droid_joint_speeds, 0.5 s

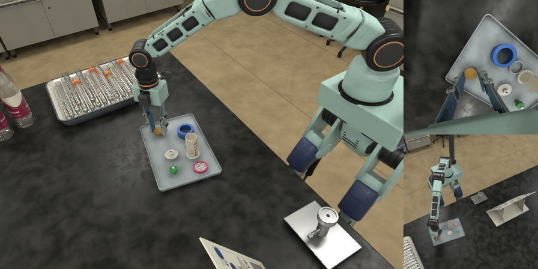R joints 36 61 -2 63 2 56 -75, 542 -382 36, 0 1 -100, -60 80 1, 35. Torso joints 345. Base. Camera 812 403 763, -35 -63 -69, -85 53 -5

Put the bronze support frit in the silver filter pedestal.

[-0.02, -0.17, 0.00, 0.11, -0.01, 0.06, 0.02, 0.81, 0.000, 0.000, 0.000, 0.000]
